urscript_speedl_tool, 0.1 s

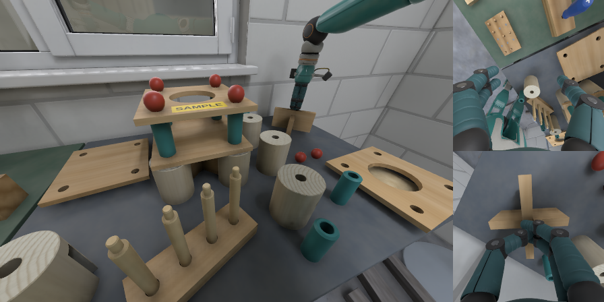R 271 193 588, -1 100 0, -43 0 -90, 0, tips 0 4 140, 12 -4 142, -12 -4 142. L -416 6 63, 0 100 1, 15 -1 99, 96, tips 0 57 146, 12 -56 147, -12 -55 147. Base. Head -46 34. Camera 302, 0 56 83, 100 0 0

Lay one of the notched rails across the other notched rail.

speedl(in_tool([0.005, -0.002, 0.046, 0.00, 0.00, 0.00]), a=5) # right
rq_move(255) # right
set_thumb([0.000, -0.020, 0.022]) # right
set_index([0.000, 0.019, 0.016]) # right
set_middle([0.000, 0.019, 0.021]) # right
speedl(in_tool([0.000, 0.000, 0.000, 0.00, 0.00, 0.00]), a=5) # left
rq_move(61) # left
set_thumb([0.000, 0.000, 0.000]) # left
set_index([0.000, 0.000, 0.000]) # left
set_middle([0.000, 0.000, 0.000]) # left
set_base([0.000, 0.000, 0.00])
set_head([0.00, 0.00])
